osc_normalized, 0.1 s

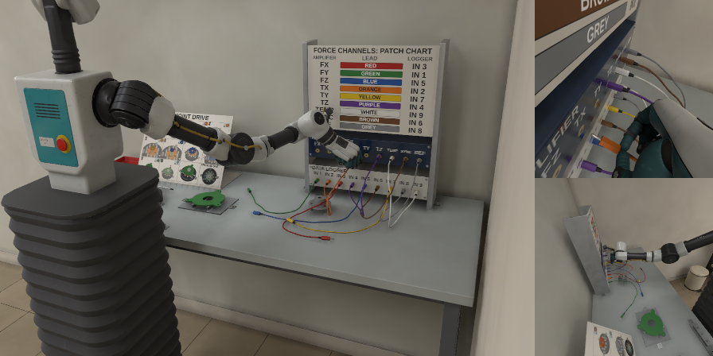R 611 -580 148, 40 -1 -92, -5 -100 -1, 0, tips 17 36 107, 19 52 108, 7 45 65, -10 43 57, -22 41 52. Base. Camera -930 -998 736, 84 40 -36, 42 -91 -5

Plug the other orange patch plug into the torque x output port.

[0.000, 0.000, 0.000, 0.000, 0.000, 0.000, 1.00, 0.000, 0.000, 0.000, 0.000, 0.000, 0.000, 0.000, 0.000, 0.000, 0.000, 0.000, 0.000, 0.000, 0.000, 0.000, 0.000, 0.000, 0.000]
